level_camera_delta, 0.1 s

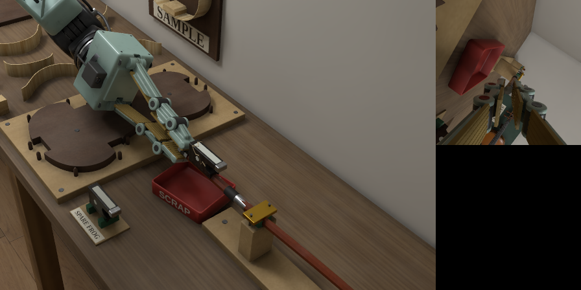R -34 580 695, 61 16 -77, 43 -89 15, 14. Camera 657, 3 64 77, 100 -5 0

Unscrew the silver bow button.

R500501500511503486510
